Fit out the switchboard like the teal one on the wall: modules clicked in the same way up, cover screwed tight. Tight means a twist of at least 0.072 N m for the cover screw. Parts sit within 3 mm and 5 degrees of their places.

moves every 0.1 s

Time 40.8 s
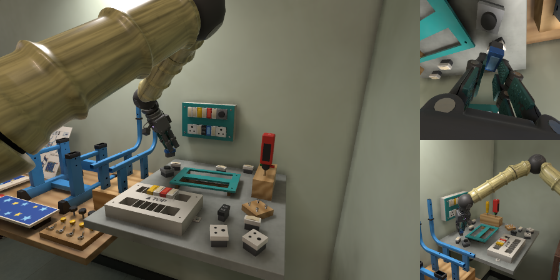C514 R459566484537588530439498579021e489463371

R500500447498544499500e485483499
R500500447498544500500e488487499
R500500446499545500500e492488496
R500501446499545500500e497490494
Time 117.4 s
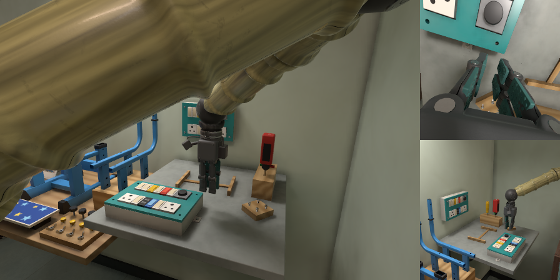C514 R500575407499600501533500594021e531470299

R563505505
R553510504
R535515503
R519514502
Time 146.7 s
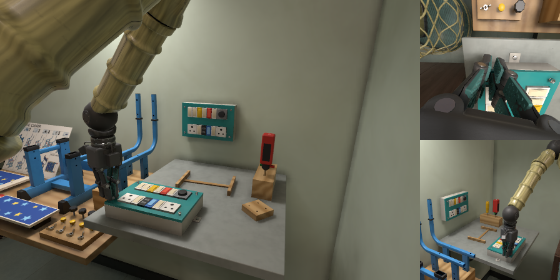C514 R424581403500600501557500582008e493442346

hold
hold
R500500500500500500510
hold
hold
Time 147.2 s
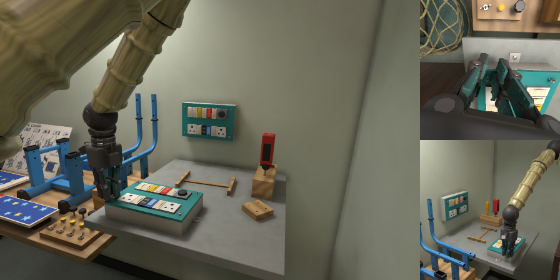C514 R424580403500600501557500582018e493442346

hold
R499496500
R499483500
R500467500500500500540
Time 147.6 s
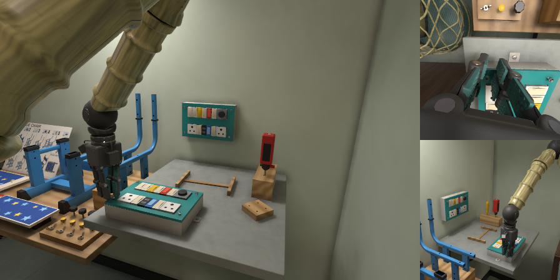C514 R424578403500600501557500582018e493441344

R500452499500500500540e508488467
R500443499500500500540e509489463
R501440501500500500531e507488462
R505440502499501500500e506489464
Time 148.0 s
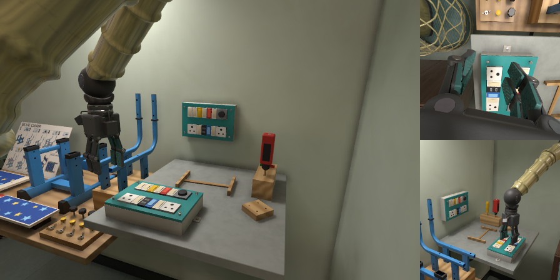C514 R424555403500600501557499582060e496436328

R516444505499505500500e508493465
R529453509499509500500e510497467
R544468513500513500500e513503472
R554483516500516500500e514507478
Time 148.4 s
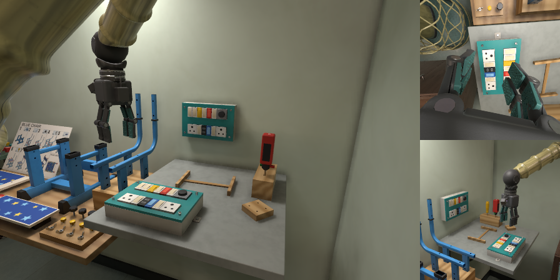C514 R436535407499600501566500575061e501435314

R558494517500518500500e514509484
R559499517500519500500e512509489
R560500517500518499500e511508492
R560500517500518499500e509508495
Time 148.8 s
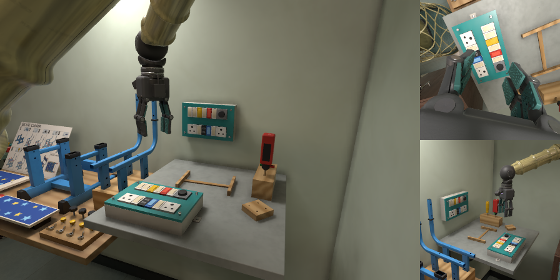C514 R461533414499600501583501555061e507439308

R560501517500518499500e508508498
R560501518500518499500e508509500
R560501518500518499500e507508503
R560501517500518499500e506508505
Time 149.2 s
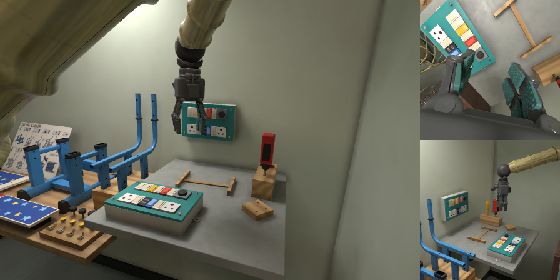C514 R487533421499600501595501531061e511443307

R560501517500518499500e505507507
R560501517500519499500e505508510
R560501518500518498500e504509513
R560501518500518498500e504509515
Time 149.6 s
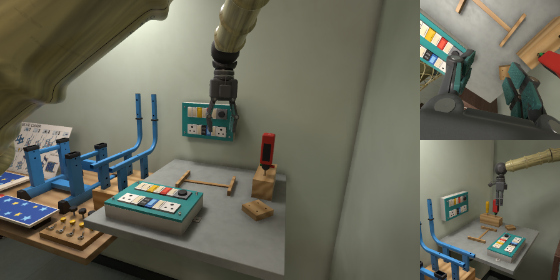C514 R512533429499600501600501505061e513447311

R559501517500518499500e504510518
R560500517500518499500e504511520
R559502517500518499500e503513522
R556501516500517499500e503513523
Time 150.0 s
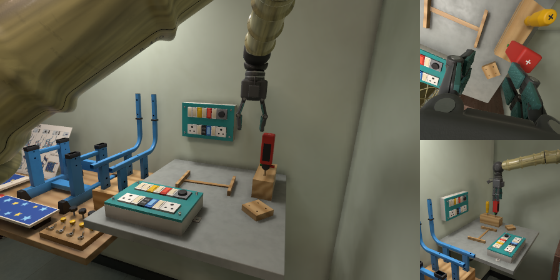C514 R534533435499600500598501483061e515452320

R544501513501513498500e502511520
R532500509501510498500e501509515
R516501505
R504500502500502499500
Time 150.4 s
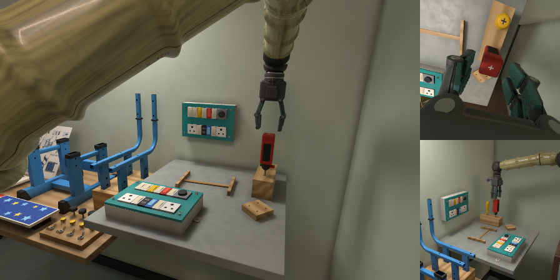C514 R552533440499600501594501465061e516456326

hold
hold
R500514498500501499500
R500529496500503500500
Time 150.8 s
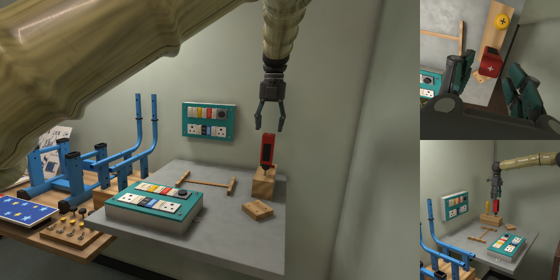C514 R552533440500600501594500465061e516456326

R500537496
R500535498e508511501
R499523500e506508501
R499508500e503503500
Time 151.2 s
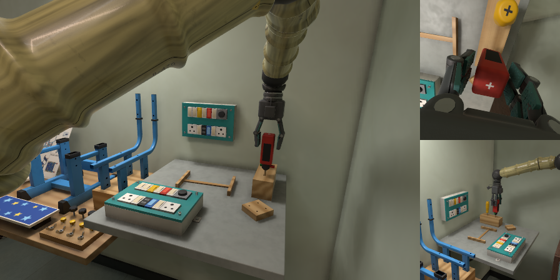C514 R552549439500600501593500462061e519460327

Re501501500
hold
R500500501500500499473
R500500501
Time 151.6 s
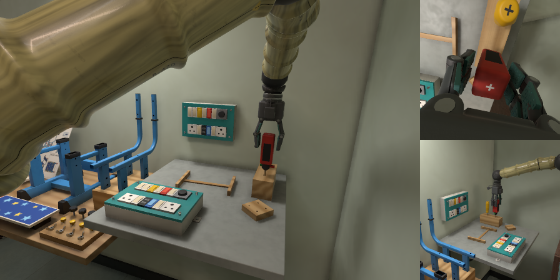C514 R552549439500600501593500462056e519460327

R499499500500500500500
hold
hold
hold
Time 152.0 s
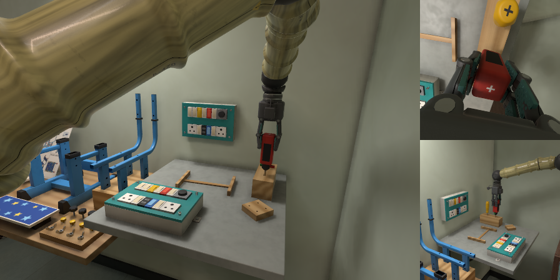C514 R552550439500600501593500462042e519460327

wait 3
R498498499
hold
hold
R499498500
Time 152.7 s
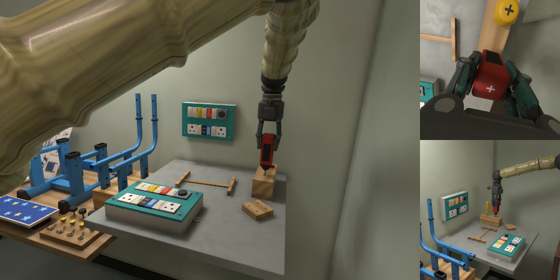C514 R552550438501600502593500462042e519460326

R499497500
R499490500
R499482500
R498471500
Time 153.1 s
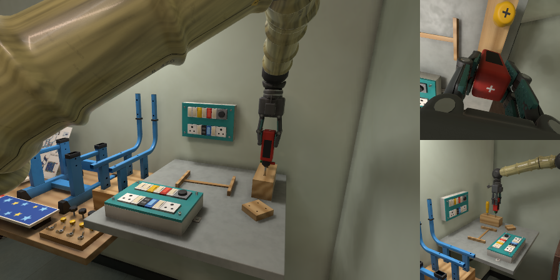C514 R552545439500600501593500462042e518459326

R498465500
R499464500e495491495
R498468499e497494495
R491478496
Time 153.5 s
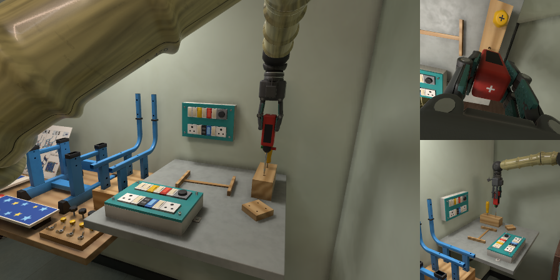C514 R551531438500600501593500462042e516455325

R481484491
R465491485
R453495479
R447498476499500500500e492481473
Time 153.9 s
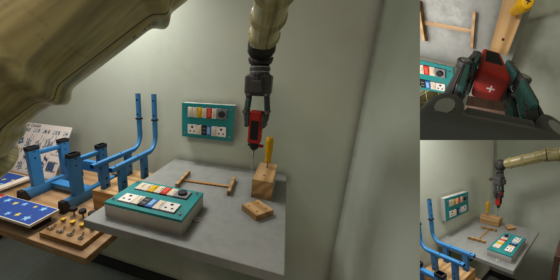C514 R535529431501600501593500462042e513447316

R447499476499500500500e492483475
R447499477e490483477
R446498477e489483479
R446498476e488484481
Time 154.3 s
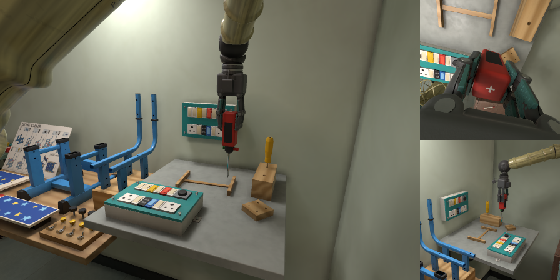C514 R516529422501600501593499462042e508440306

R446499476499500500500e487485482
R449502477e488487486
R453506480e489488490
R468513487e494494497
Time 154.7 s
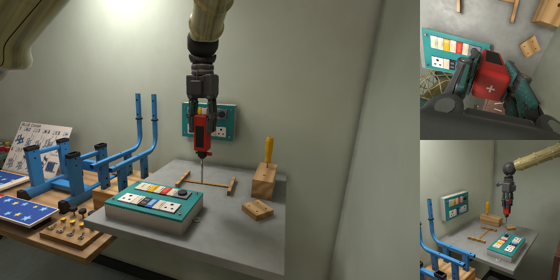C514 R492531411502600500593499462042e503434299

R485518494e500501503
R495515498
hold
hold
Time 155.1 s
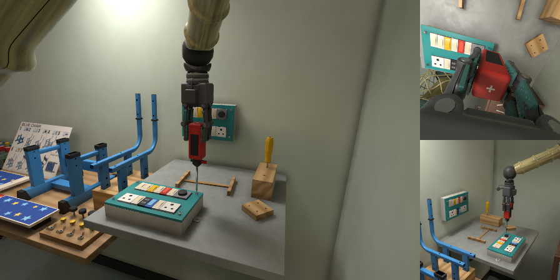C514 R490536411501600500593499462042e503434300

hold
R500500500
R501503500
R500504500
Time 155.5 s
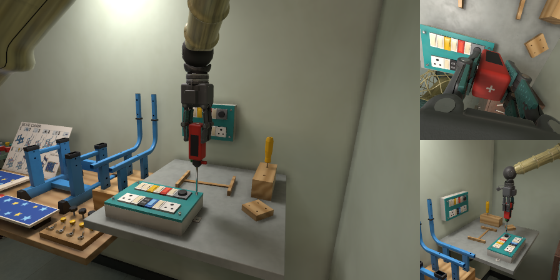C514 R490537411501600500593499462042e503434300

R499505500
R499505500
R499505500
R500506500
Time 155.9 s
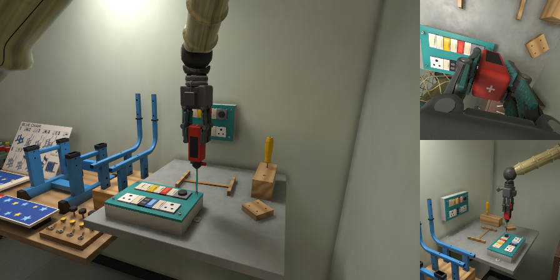C514 R490538411502600500592499462042e503434300

hold
hold
R500506500
hold
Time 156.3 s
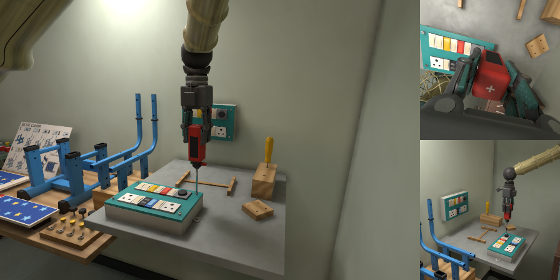C514 R490538411501600500593499462042e503434301

hold
hold
R500506499
hold
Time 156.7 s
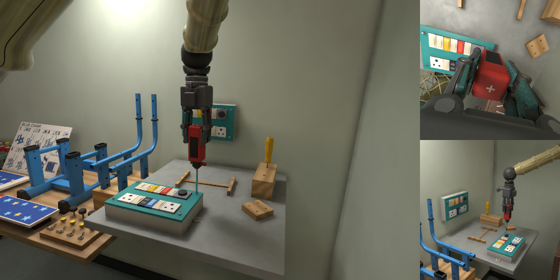C514 R490538411502600500593499462042e503434301

R500506500
hold
R500506500
hold
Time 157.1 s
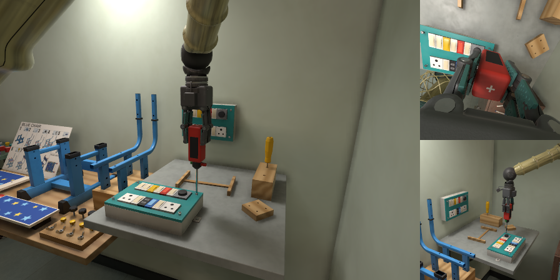C514 R490538411502600500593498462042e503434301

hold
R500506500
hold
R500507500
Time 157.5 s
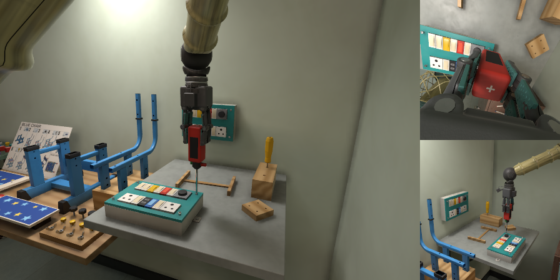C514 R490538411502600500593498462042e503434301

hold
hold
hold
hold
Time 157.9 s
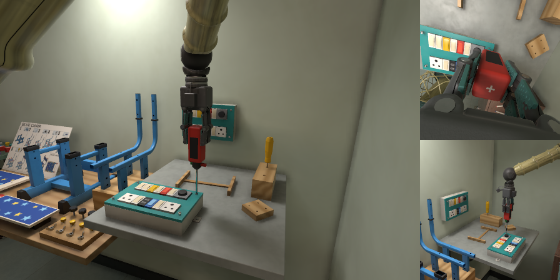C514 R490539411502600500593498462042e503434301

hold
hold
hold
hold
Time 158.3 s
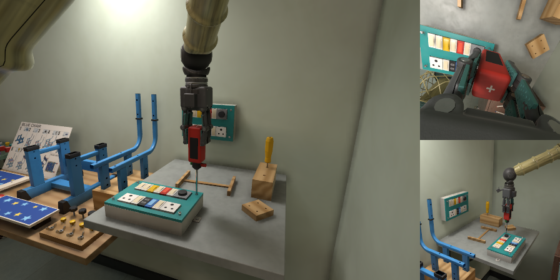C514 R490539411502600500593498462042e503434301

hold
hold
hold
hold
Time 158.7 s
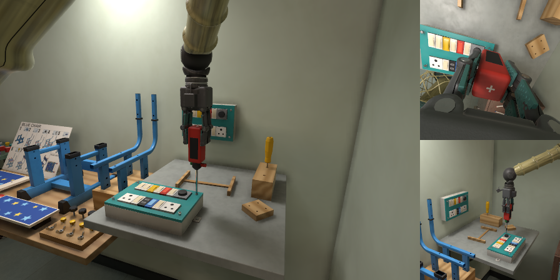C514 R490539411502600500593498463042e503434301

hold
hold
hold
hold
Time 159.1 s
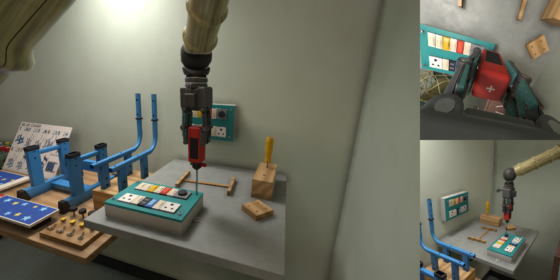C514 R490539411502600500593498464042e503434301

hold
R500501499500500501500
R500498499500499501500
R500493500
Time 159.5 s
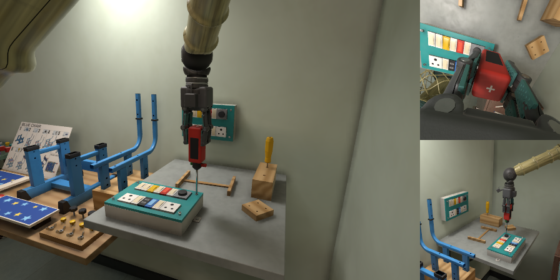C514 R490539411501600500594499465042e503434300

R499489499
R496487492
R493488483e499497482
R489492469e500498470
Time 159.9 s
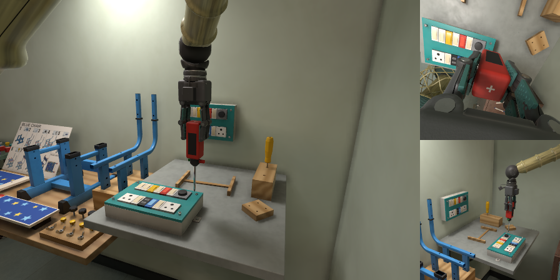C514 R488534406501600500593499464042e503433296

R484496457499501500500e499498461
R482499452e501502456
R482499455e515516456
R487503466e524526467
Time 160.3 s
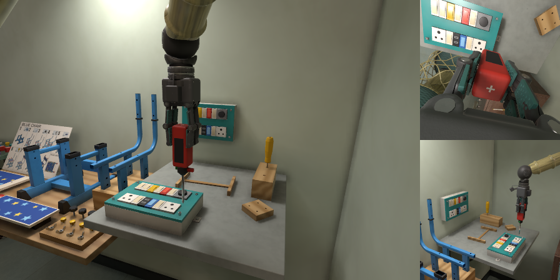C514 R482534388501600500593499464042e505436278

R493507479499501500500e524526481
R497505491
R498501498
hold
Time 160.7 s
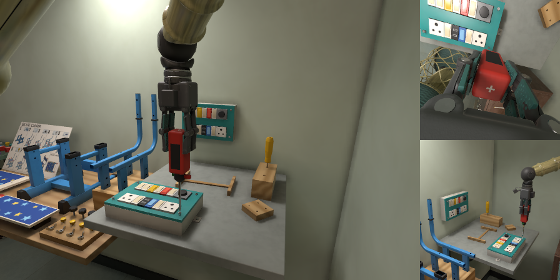C514 R480536382501600499593498463042e511442273

hold
hold
hold
R499499501
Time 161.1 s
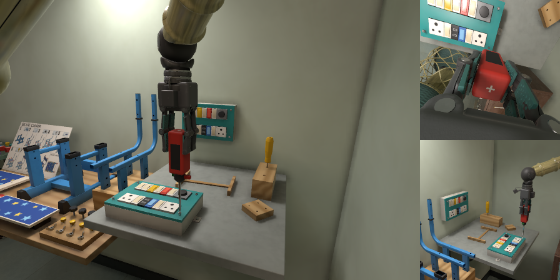C514 R480536382501600499593498463042e511442273

R500500501
R500500500
hold
hold
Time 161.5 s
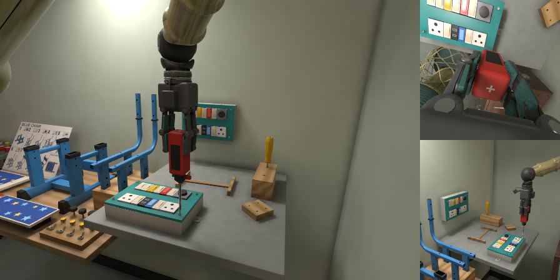C514 R480536382501600499593498463042e511442273

hold
R499500501e506506500
R499503501e510511500
R500505500e511512500
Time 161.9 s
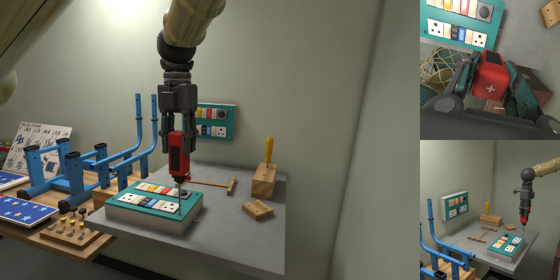C514 R480537383501600499593499463042e513445273

R500505500e511512500
R499505500e510511502
R499507500500500500500e509511502
R500508500e509512502
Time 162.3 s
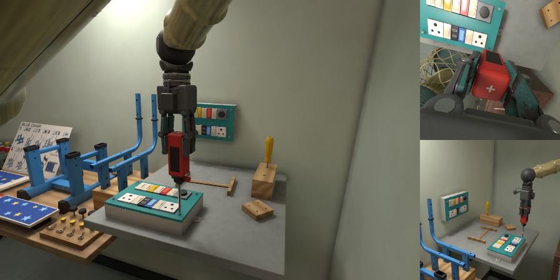C514 R480538383502600499593498463042e517449273

Re510513502
hold
R501508500
hold
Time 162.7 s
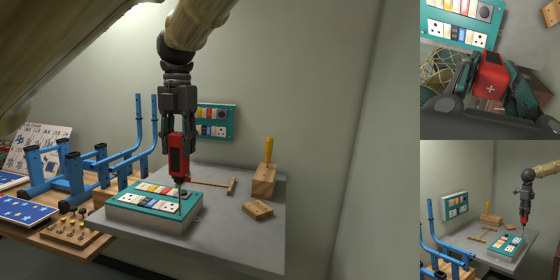C514 R480538383501600499593499463042e520452273

R500509500
hold
hold
hold
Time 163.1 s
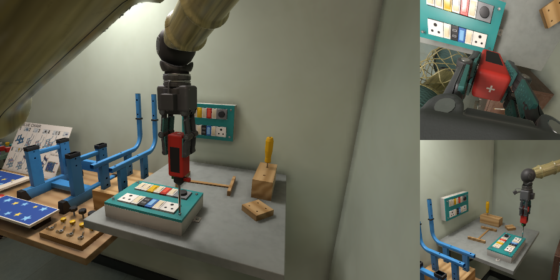C514 R480538383501600499593498463042e520452273

hold
hold
R500509500
hold
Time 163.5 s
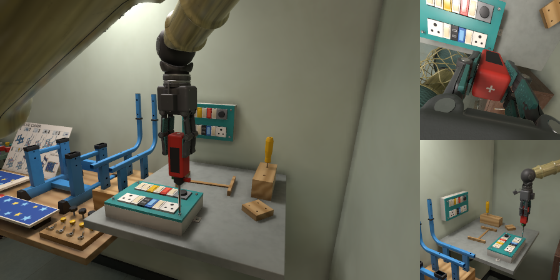C514 R480538383501600499593498463042e520452274

hold
hold
hold
hold
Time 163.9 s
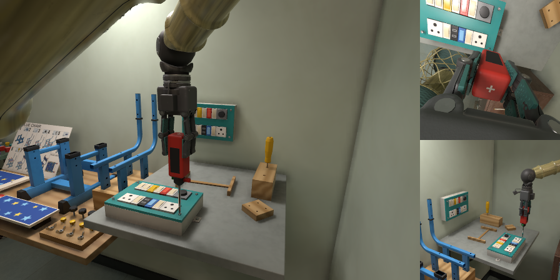C514 R480538383501600499593498463042e520452274

R500509500
hold
hold
hold
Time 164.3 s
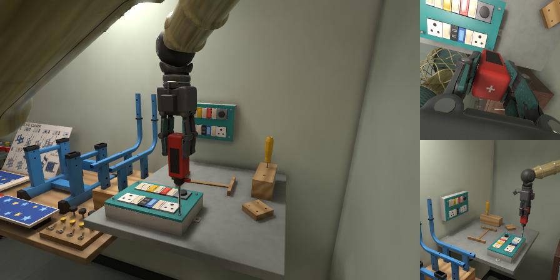C514 R480538383502600499593498463042e520452274

hold
hold
hold
hold
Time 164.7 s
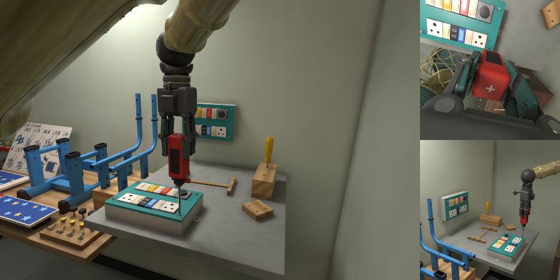C514 R480539383501600499593498464042e520452274

hold
hold
hold
hold
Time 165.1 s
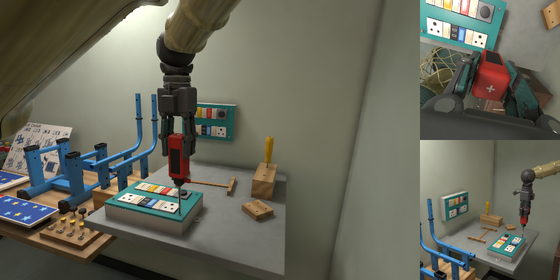C514 R480539383501600499594499465042e520452274

hold
hold
R500503500500500500500
R500499500500499500500
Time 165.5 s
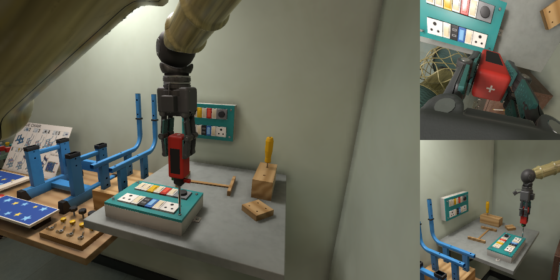C514 R480539383501600500594499465042e520452274

R500495500
R498491501
R487487504
R474488509e490485517
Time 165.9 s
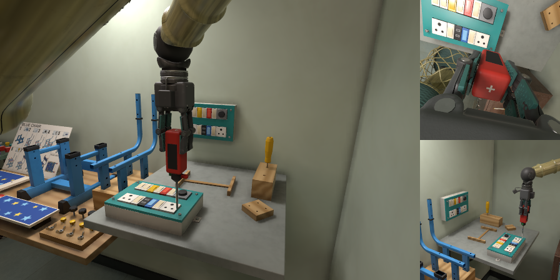C514 R477535384501600500594499465042e518450274

R456492516e484478531
R444497521e477471543
R437499523500501501500e472469549
R436499523e469471549
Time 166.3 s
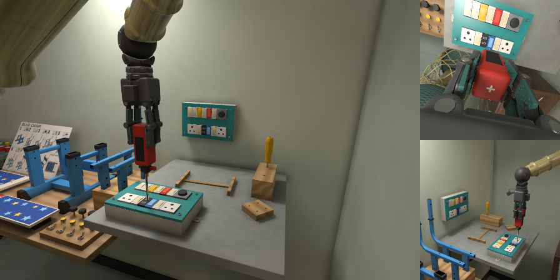C514 R453534392502600499593498464042e509438291

R438499522e467475548
R441500521e467479546
R453503517500501501500e473485538
R468506511e482492527
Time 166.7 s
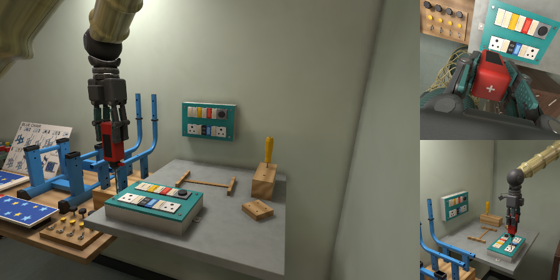C514 R430535400502600498593498464042e495429310

R484504505
R496501501
hold
hold
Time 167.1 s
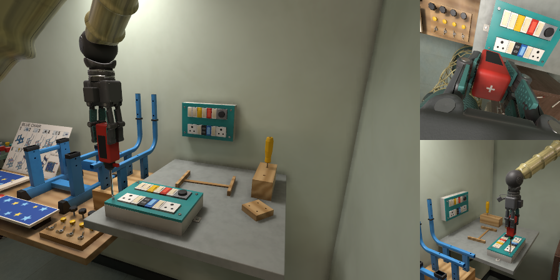C514 R428536401501600499593499463042e493428314

R499501501
R499503501
R500505501
R500505500
